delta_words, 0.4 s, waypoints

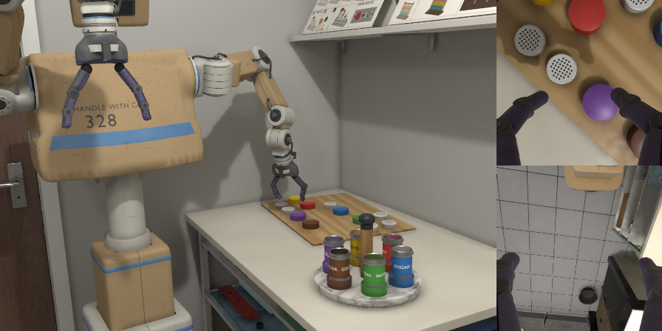R -265 100 962, 0 100 0, 88 0 48, 126, tips 0 -74 146, 0 74 147. L 127 487 1747, 17 93 33, 89 0 -45, 68, tips 0 43 146, 0 -42 147. Base. Camera 568, -1 21 98, 100 4 0

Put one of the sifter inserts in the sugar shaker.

R up 1 tipaway 0 L left 6 down 17 away 46 ccw 8 close 1t500500500i500499500 B500500500
